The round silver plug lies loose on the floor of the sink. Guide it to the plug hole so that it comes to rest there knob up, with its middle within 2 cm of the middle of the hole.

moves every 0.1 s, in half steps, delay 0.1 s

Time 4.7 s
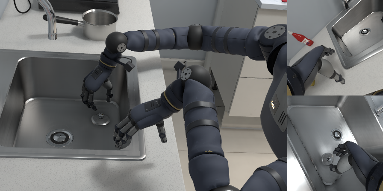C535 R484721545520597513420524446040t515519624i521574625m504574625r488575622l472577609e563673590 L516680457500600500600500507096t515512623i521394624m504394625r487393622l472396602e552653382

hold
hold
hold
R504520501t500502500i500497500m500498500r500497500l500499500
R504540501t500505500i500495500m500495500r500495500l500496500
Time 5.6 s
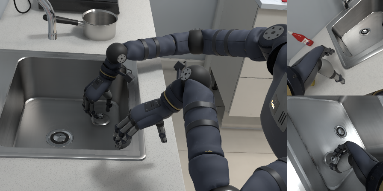C535 R485731545520597513419524446030t515524624i521569625m504569625r488570622l472572609e564677590 L516680457500600500600500507096t515512623i521394624m504394625r487393622l472396602e552653382

R500508500i500501500
hold
hold
Rt500503500i500496500m500496500r500495500l500496500
Rt500504500m500495500l500495500
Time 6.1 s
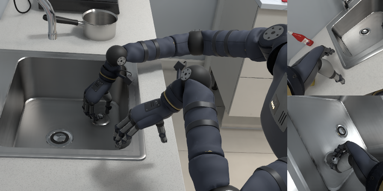C535 R485733545520597513419524446029t515525624i521569625m504569625r488570622l472572610e565677589 L516680457500600500600500507096t515512623i521394624m504394625r487393622l472396602e552653382

Ri500495500m500495500r500495500l500495500
Rt500503500i500495500m500495500r500495500l500494500
Rt500503500i500495500m500495500r500495500l500494500
Rt500503500i500495500m500495500r500494500l500494500
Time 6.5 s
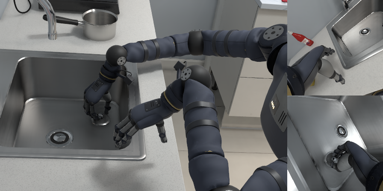C535 R485733545520597513419524446019t515529624i521563625m504563625r488563622l472565610e565677589 L516680457500600500600500507096t515512623i521394624m504394625r487393622l472396602e552653382

Rt500499500i500495500m500497500r500494500l501494500
Rt500501500i500499500m500499500r500495500
Rt500506498i500498499m500499499
Rt501511498i500498499m500498499
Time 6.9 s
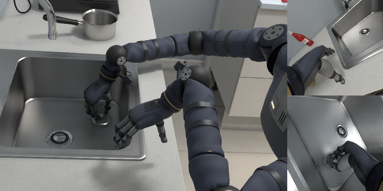C535 R485733545520597513419524446016t515529624i521559626m504560626r488557622l472558610e564677589 L516680457500600500600500507096t515512623i521394624m504394625r487393622l472396602e552653382

Ri500497499
Rt500508498i500496499m500496499r500499500l500499500
hold
Rm500495498
hold
R498502499
R487500488
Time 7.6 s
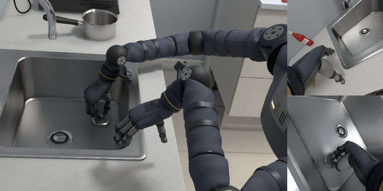C535 R485733545520597513419524446012t516532624i521558625m504560626r488554622l473556610e564677589 L516680457500600500600500507096t515512623i521394624m504394625r487393622l472396602e552653382

R472500474
R452502457
R438504445i500499500r500499500l500499500
R432504440t501507499i500499500
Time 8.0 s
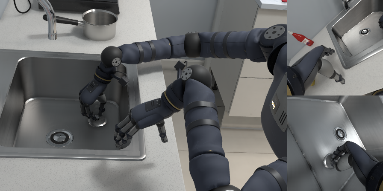C535 R480732540520597513419524446008t515534623i521555624m504557624r488554622l473556610e559678583 L516679457500600500600500507096t515512623i521394624m504394625r487393622l472396602e552653382

R430504439
R432504438
R433504439
R442504448t501507498
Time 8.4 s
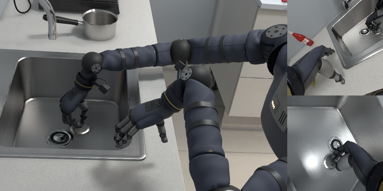C535 R465732528520597513420524446007t515533624i521554624m504556624r488553622l473555610e547677566 L516679457500600500600500507096t515512623i521394624m504394625r487393622l472396602e552653382

R453504459
R467504471
R477504481
R487504491
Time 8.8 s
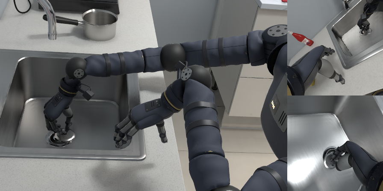C535 R455732519520597514420525446007t515534624i521554624m504556624r488553622l473555610e539672548 L516680457500600500600500507096t515512623i521394624m504394625r487393622l472396602e552653382

hold
hold
Rt501506498m501500500
R500502500t500497500i500509502m500509502r499510502l498509502
R498500499t500479502i500527503m500520503r499526502l497523502
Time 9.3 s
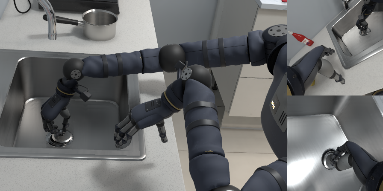C535 R454732518520597513419524446007t515534624i521554624m504557624r488553622l473555610e538670545 L516679457500600500600500507096t515512623i521394624m504394625r487393622l472396602e552653382

R500498500t500467501i500533501m500530501r500537500l500531499
R500494500t500468500i500529499r501527499l501529496
R502484501t500483498m500518498r501513498l502517496
R502464501t500494499r500507498l501509497
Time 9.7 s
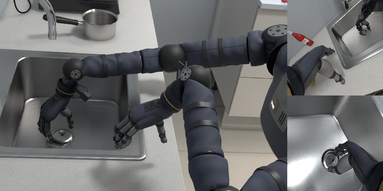C535 R454732518520597513419524446067t515505625i521587627m504585626r487588623l471587610e538670546 L516680457500600500600500507096t515512623i521394624m504394625r487393622l472396602e552653382

R503444502
R506420505
R513402509e498464543
R519394511
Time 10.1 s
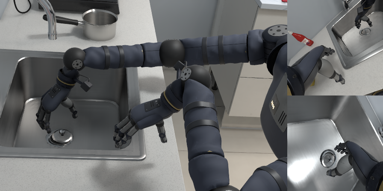C535 R454723518520597513419524446080t515499624i521594626m504594625r487594621l472595607e539668551 L516680457500600500600500507096t515512623i521394624m504394625r487393622l472396602e552653382

R524398515
R522416514
R518438513
R510466507
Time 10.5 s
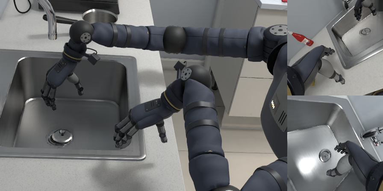C535 R459699521519597513419524446081t515499624i521594626m504594625r487595621l472596607e539661560 L516680457500600500600500507096t515512623i521394624m504394625r487393622l472396602e552653382

hold
hold
hold
hold
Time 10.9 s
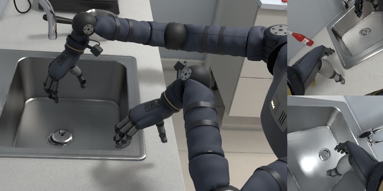C535 R460695522520597513419524446081t515499624i521594626m504594625r487595621l472596607e540659562 L516680457500600500600500507096t515512623i521394624m504394625r487393622l472396602e552653382

hold
hold
hold
hold
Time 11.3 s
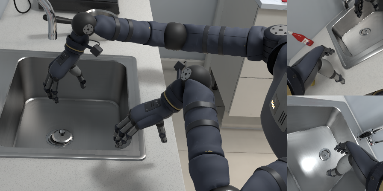C535 R460695522520597513419524446081t515499624i521594626m504594625r487595621l472596607e539659561 L516680457500600500600500507096t515512623i521394624m504394625r487393622l472396602e552653382

hold
hold
hold
hold
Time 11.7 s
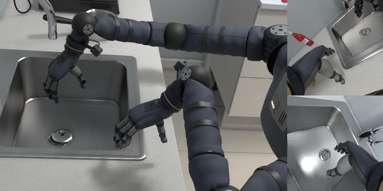C535 R460695522520597513419524446081t515499624i521594626m504594625r487595621l472596607e539659561 L516680457500600500600500507096t515512623i521394624m504394625r487393622l472396602e552653382

done
